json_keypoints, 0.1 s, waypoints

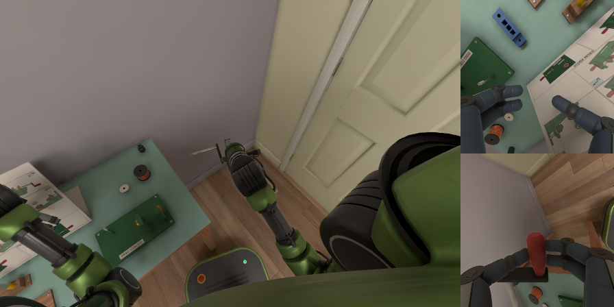R 468 -146 152, 49 -1 -87, -87 1 -49, 17, tips 0 -17 129, 12 17 129, -12 17 128. L 422 485 156, 0 0 -100, 48 88 0, 40, tips 0 29 129, 12 -28 131, -12 -28 131. Base. Camera 98 -21 792, 51 -17 -84, -32 -95 0
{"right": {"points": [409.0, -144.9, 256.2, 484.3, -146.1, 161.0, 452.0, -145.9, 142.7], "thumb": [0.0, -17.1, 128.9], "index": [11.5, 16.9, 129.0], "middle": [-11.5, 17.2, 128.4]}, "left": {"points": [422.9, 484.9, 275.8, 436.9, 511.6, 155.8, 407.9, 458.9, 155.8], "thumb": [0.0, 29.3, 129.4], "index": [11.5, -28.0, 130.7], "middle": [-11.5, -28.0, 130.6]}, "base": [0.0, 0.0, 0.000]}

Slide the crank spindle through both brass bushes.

{"right": {"points": [409.7, -145.7, 256.2, 478.5, -146.4, 157.3, 458.9, -146.3, 146.2], "thumb": [0.0, 0.8, 117.1], "index": [11.5, 2.8, 122.3], "middle": [-11.5, 3.1, 120.7]}, "left": {"points": [451.0, 444.3, 272.7, 465.1, 470.0, 152.5, 435.3, 417.9, 152.9], "thumb": [0.0, 29.3, 129.3], "index": [11.5, -28.1, 130.7], "middle": [-11.5, -28.1, 130.5]}, "base": [-0.6, 0.6, 0.000]}
